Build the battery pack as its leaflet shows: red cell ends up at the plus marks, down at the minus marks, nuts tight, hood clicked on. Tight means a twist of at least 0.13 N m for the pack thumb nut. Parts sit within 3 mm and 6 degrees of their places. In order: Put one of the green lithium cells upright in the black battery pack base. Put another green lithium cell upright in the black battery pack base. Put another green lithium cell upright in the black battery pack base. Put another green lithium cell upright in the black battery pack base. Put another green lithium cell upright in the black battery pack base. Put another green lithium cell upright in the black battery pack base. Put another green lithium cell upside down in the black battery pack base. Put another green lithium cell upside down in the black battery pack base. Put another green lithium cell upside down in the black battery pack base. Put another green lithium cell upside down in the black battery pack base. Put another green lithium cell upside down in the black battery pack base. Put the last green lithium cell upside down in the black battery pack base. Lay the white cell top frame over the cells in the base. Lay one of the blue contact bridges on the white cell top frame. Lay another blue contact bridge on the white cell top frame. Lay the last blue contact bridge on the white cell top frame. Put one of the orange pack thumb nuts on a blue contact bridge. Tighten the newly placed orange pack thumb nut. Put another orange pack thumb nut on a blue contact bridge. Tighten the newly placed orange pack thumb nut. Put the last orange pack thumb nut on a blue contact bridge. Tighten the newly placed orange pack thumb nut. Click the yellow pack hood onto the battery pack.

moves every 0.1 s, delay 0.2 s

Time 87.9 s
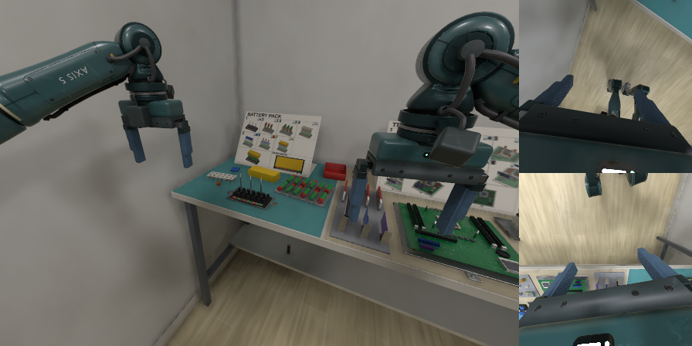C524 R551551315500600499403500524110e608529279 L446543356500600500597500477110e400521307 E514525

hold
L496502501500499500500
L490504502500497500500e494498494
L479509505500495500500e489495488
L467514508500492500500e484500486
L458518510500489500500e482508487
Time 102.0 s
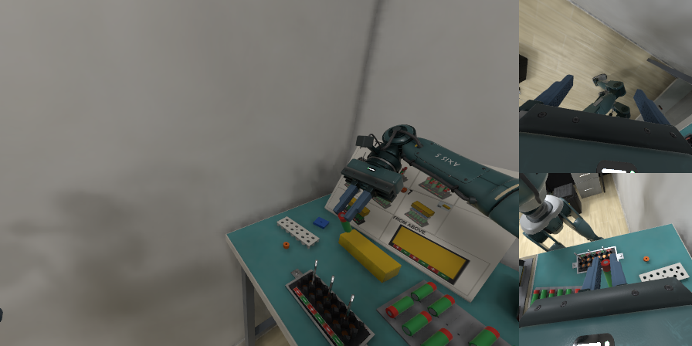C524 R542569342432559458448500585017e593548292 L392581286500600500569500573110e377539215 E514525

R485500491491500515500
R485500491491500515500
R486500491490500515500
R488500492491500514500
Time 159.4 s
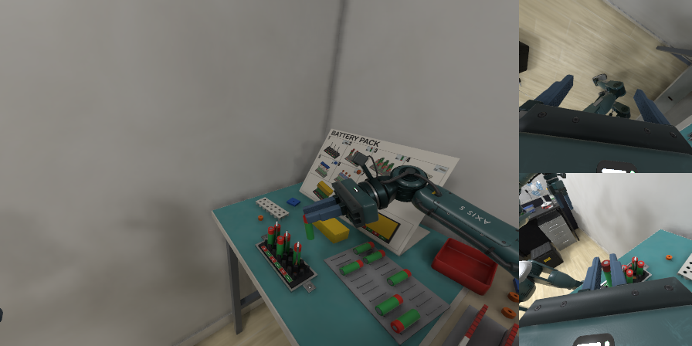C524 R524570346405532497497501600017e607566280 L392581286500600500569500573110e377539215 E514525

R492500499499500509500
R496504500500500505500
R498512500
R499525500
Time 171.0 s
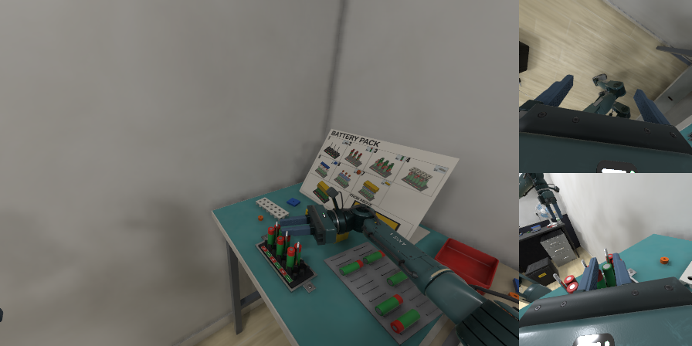C524 R514593362401513497498501600025e582580290 L392581286500600500569500573110e377539215 E514525

R501481499
R503472499501500498500
R506469498501499495503
R515478496502497488500
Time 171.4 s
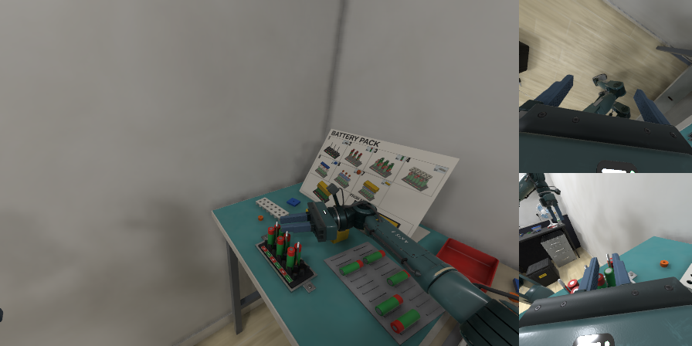C524 R514589362401513498498501600025e583579290 L392581286500600500569500573110e377539215 E514525

R524489493504496481500
R532495491506495476496
R537498490507494473500
R539499490506494471500
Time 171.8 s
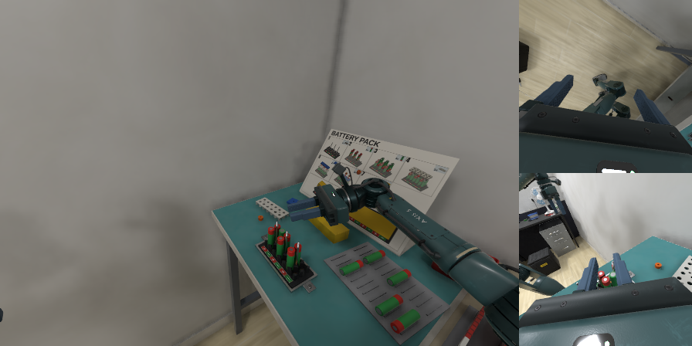C524 R522579360406534494493497600026e592567290 L392581286500600500569500573110e377539214 E514525

R539501490506494471500
R538507491507494471500
R536516492507494471500
R535523493506493470500
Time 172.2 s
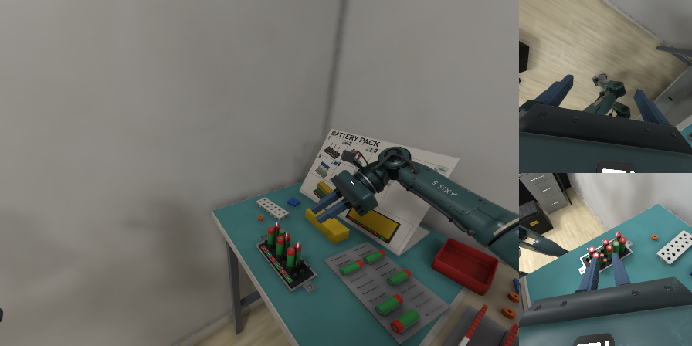C524 R537579356425566492483492598024e598556289 L392581286500600500569500573110e377539215 E514525

R535526493506493470500
R535527494507494471500
R534526494507494472500
R533525494506494472500e507491494
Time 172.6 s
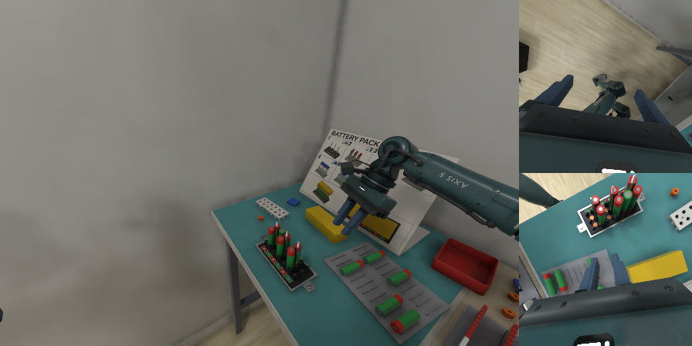C524 R554589352466594496469493595024e603548286 L392581286500600500569500573110e377539214 E514525

R531522495505495474500e504491497
R522515497504497482500
R513508498503498489500
R505504499
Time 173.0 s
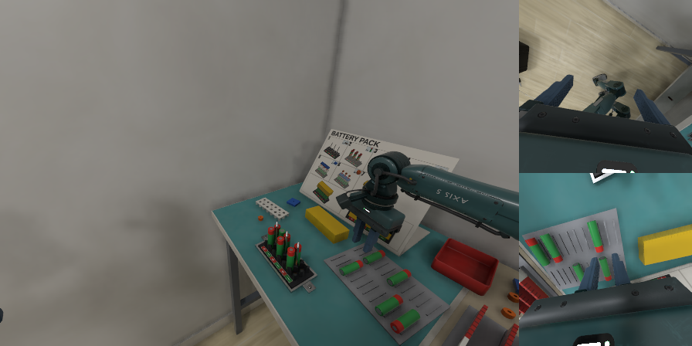C524 R568600350505600503459499591024e605546285 L392581287500600500569500573110e377539214 E514525

R501501500
hold
hold
hold
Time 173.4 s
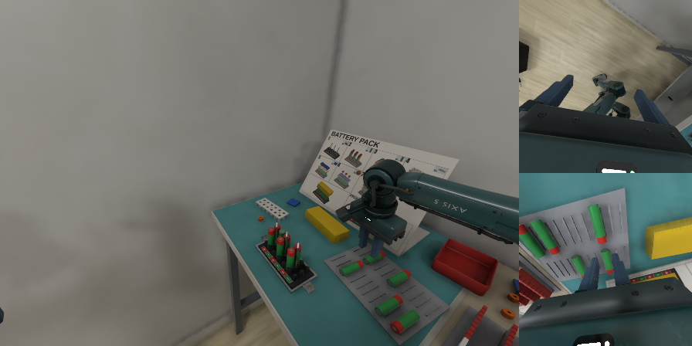C524 R570601350511599505458500591024e605546284 L392582286500600500569500573110e377539214 E514525

hold
R500510499
R500519499499500500500
R501521499
R500517500
R500514500
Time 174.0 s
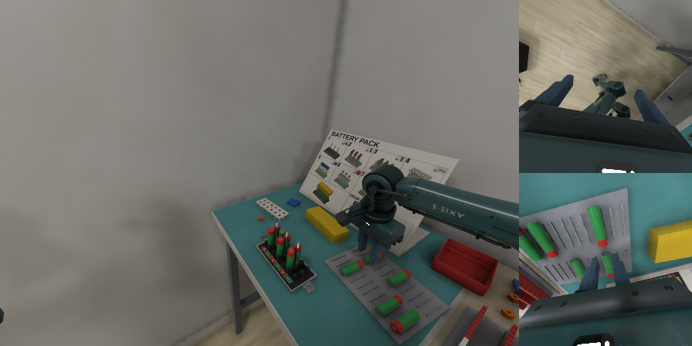C524 R570606350511599504458501591024e605549285 L392582286500600500569500573110e377539214 E514525

R500510500
R500505500
hold
hold
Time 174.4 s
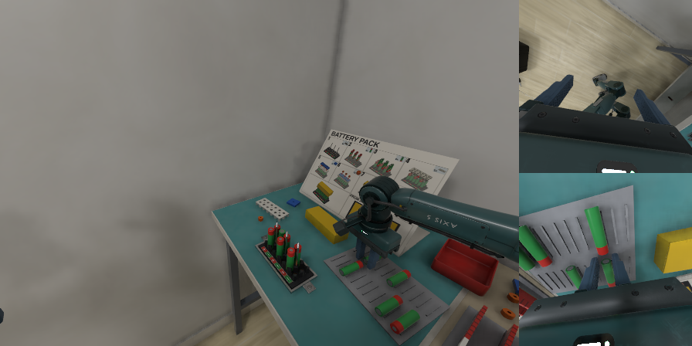C524 R570612350511599504458501591024e605551285 L392582286500600500569500573110e377539214 E514525

R500500500500501500485
hold
hold
hold
hold
